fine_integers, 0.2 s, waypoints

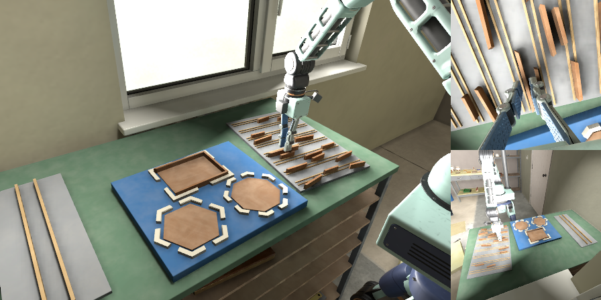R 538 -134 50, 0 0 -100, -97 23 0, 17. Base. Camera -1 645 620, 61 -57 -55, -66 -75 4
53770,-13359,5013,-19462,24631,-25,1700,0,0,0

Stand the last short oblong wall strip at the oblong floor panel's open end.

53770,-13359,4113,-19462,24631,-25,0,1,14,0
